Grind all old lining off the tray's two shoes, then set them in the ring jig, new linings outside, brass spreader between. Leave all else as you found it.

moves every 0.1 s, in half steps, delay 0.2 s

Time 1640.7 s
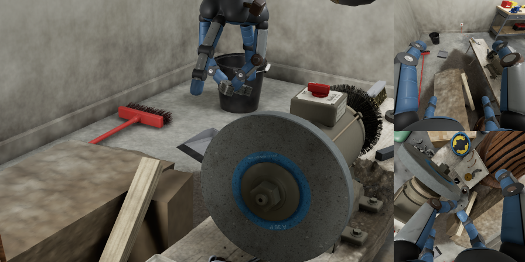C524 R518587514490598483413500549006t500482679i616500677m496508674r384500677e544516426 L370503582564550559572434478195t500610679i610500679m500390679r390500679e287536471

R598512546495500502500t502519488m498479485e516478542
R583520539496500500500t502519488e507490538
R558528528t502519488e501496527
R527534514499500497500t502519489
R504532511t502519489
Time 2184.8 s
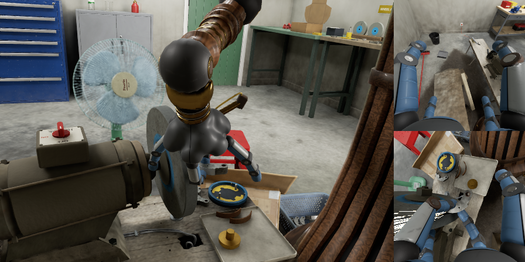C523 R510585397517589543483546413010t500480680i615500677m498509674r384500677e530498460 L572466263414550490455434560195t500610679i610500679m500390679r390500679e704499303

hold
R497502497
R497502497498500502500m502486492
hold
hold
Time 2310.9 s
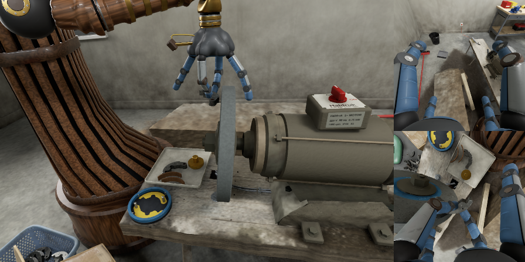C529 R504557418494600494550508586010t500485677i629500671m501514677r385500677e411494391 L532449562578550461505434425195t500610679i610500679m500390679r390500679e399482601

R506448514503490503500
R508464491503490503500
R508472480503490503500e506498491
R508472480503490503500e506496489
R507472479501490504500e511492472
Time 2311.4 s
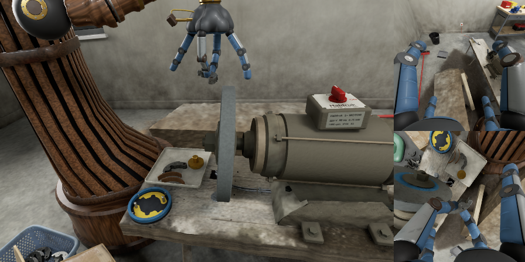C529 R505544421492600496543507590010t500485677i629500671m501514677r385500677e415496394 L532449563578550461505434425195t500610679i610500679m500390679r390500679e399482601

R508472480501490504500e518482442
R512472476503490503500e526472413
R528472460504488504500e538464406
R540472444506486506500m500482489e547460412
R552478436507486507500e554452410
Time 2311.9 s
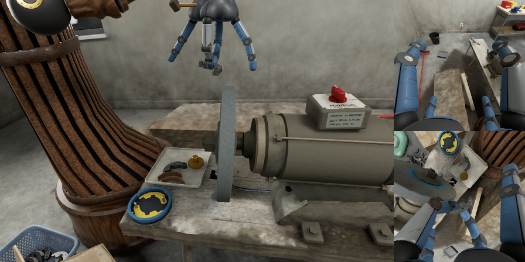C529 R508536413489599498533506594010t500485677i629500671m501514677r385500677e423491380 L532449563578550461505434425195t500610679i610500679m500390679r390500679e399482601

R563494430506488508500e562438399
R571506427504490507500e572420392
R575510423504492507500e576404393
R575510420506492508500e578396403
R575510420506492508500e573414434
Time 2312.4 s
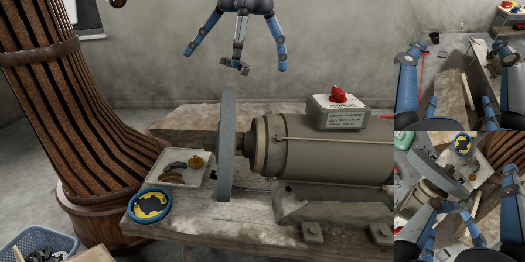C529 R525534394480598501522503598010t500485677i629500671m501514677r385500677e445472354 L532449562578550461505434425195t500610679i610500679m500390679r390500679e399482601

R567514428506492506500
R546526450504494504500
R526534470
R514534489m499482489
R513526501499500499500
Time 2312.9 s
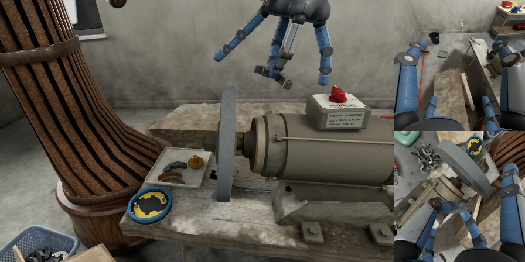C529 R540539378474596505515499599010t500485677i629500671m501514677r385500677e461459347 L532449563578550461505434425195t500610679i610500679m500390679r390500679e398482601

R519516510
R527506507
R531502502
R532502495
R531502488
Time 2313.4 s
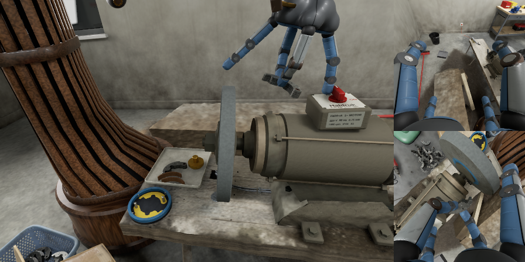C529 R545542379474596505516500599010t500485677i629500671m501514677r396499681e466458349 L531449563578550461505434425195t500610679i610500679m500390679r390500679e399482601

R527500484
R517496486
R510486487
R506468489
R497464480
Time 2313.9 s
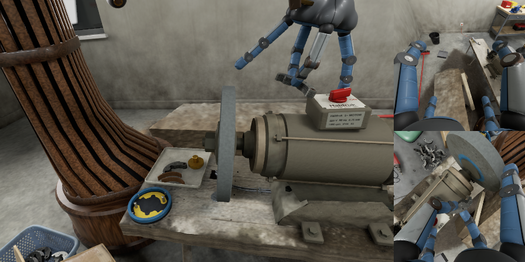C529 R551541375474596504515500599010t500485677i629500671m501514677r386500677e470455350 L532449563578550461505434425195t500610679i610500679m500390679r390500679e398482601

R485482458
R482498452
R490502470
hold
hold
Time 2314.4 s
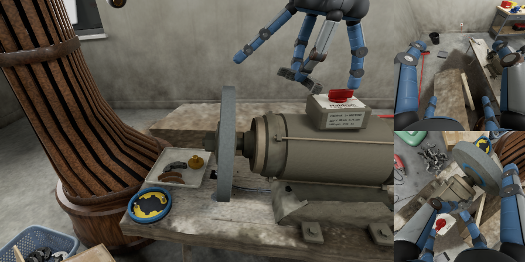C529 R548536366474597505516499599010t500485677i629500671m501514677r385500677e466453345 L532449562578550461505434425195t500610679i610500679m500390679r390500679e399482601

hold
hold
hold
hold
R501500501
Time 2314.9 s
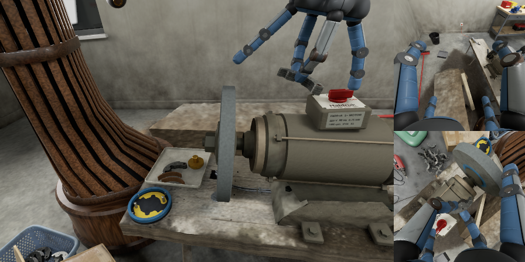C529 R548536366474597504515500599010t500485677i629500671m501514677r385500677e466453345 L532449563578550461505434425195t500610679i610500679m500390679r390500679e398482601

hold
hold
hold
hold
hold
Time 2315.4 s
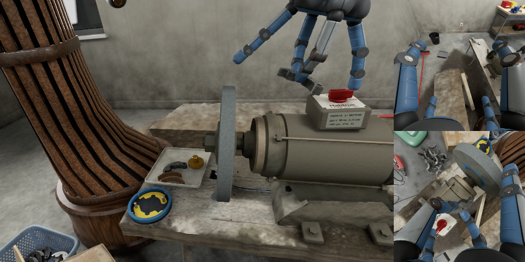C529 R548536366474597504516500599010t500485677i629500671m501514677r385500677e466453345 L532449563578550461505434425195t500610679i610500679m500390679r390500679e398482601

hold
hold
Rt500515490m498482489
hold
hold
